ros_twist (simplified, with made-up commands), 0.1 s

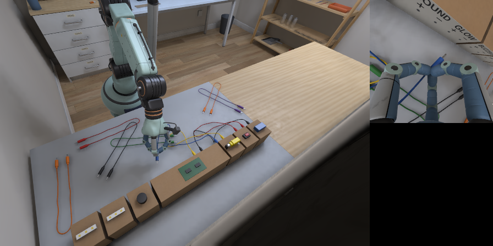R 583 -82 62, 43 -21 -88, -7 -98 20, 1, tips 0 -9 133, 6 3 130, -7 6 133. Base. Camera 885 -189 636, -50 38 -78, 54 84 6

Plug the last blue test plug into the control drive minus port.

twist: {linear: {x: 0.045, y: 0.215, z: -0.023}, angular: {x: -0.36, y: -0.32, z: 1.22}}
gripper: {position: 0.000}
thumb: {thumb_x: 0.000, thumb_y: 0.000, thumb_z: 0.000}
index: {index_x: 0.000, index_y: 0.000, index_z: 0.000}
middle: {middle_x: 0.000, middle_y: 0.000, middle_z: 0.000}
cmd_vel: {linear: {x: 0.000, y: 0.000}, angular: {z: 0.00}}
